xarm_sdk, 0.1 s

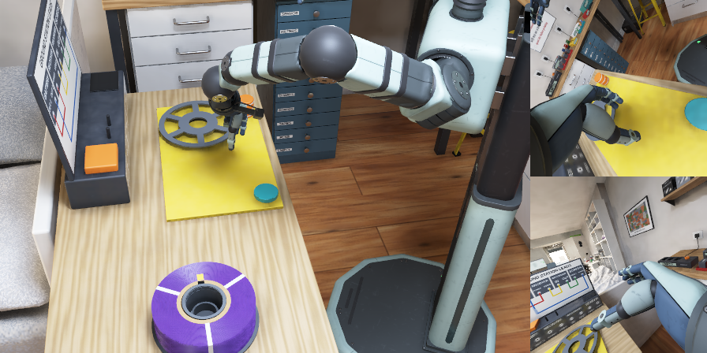R 492 -184 288, 52 81 -27, 86 -47 21, 81, tips 13 -10 103, 18 89 104, 3 90 105, -11 90 102. L 482 226 118, 1 12 -99, -9 99 12, 55, tips 13 -6 105, 20 -73 105, 5 -73 105, -8 -34 56. Base. Camera 75 1264 974, 23 -72 -66, -95 -32 1
right.set_servo_cartesian([492.0, -183.8, 288.4, 142.7, -69.8, 96.7])
right.set_gripper_position(850)
right.move_thumb(12.5, -10.3, 103.3)
right.move_index(17.8, 89.0, 104.3)
right.move_middle(3.3, 89.6, 105.3)
right.move_ring(-10.6, 89.9, 102.2)
left.set_servo_cartesian([481.8, 226.4, 118.5, 172.9, 1.2, -175.0])
left.set_gripper_position(576)
left.move_thumb(12.9, -5.7, 105.0)
left.move_index(19.8, -72.8, 105.5)
left.move_middle(5.0, -73.1, 105.2)
left.move_ring(-8.5, -33.8, 55.7)
base.move(0.0, 0.0, 0.0)

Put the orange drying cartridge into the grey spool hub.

right.set_servo_cartesian([491.9, -183.5, 288.8, 142.4, -69.8, 96.9])
left.set_servo_cartesian([495.0, 174.1, 115.2, 174.8, 1.0, -174.1])
left.set_gripper_position(575)
left.move_thumb(13.0, -5.4, 105.0)
left.move_index(20.4, -73.1, 105.5)
left.move_middle(5.1, -73.1, 105.5)
left.move_ring(-8.5, -33.9, 56.2)
base.move(-0.1, -0.2, 0.0)
